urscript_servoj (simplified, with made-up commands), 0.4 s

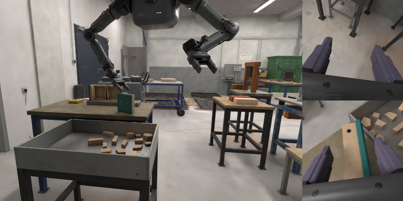R joints 14 59 -125 88 40 22 -157, 36 -238 970, 22 78 -58, 96 -27 0, 72. L joints -2 53 -52 112 61 -59 -136, 432 409 1141, 67 47 -57, 58 -82 0, 68. Torso joints 758. Base. Camera 1254 448 1141, -92 -34 -18, -35 94 1
right: servoj([0.2462, 1.0344, -2.1805, 1.5446, 0.6938, 0.3825, -2.7324])
right: rq_move(59)
left: servoj([-0.0333, 0.9299, -0.9083, 1.9471, 1.0612, -1.0331, -2.3790])
left: rq_move(70)
set_torso([0.758])
set_base([0.000, 0.000, 0.0000])

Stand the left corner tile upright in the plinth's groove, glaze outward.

right: servoj([0.1931, 0.9555, -2.1382, 1.4075, 0.7148, 0.4100, -2.6764])
set_base([0.000, 0.000, -0.0002])
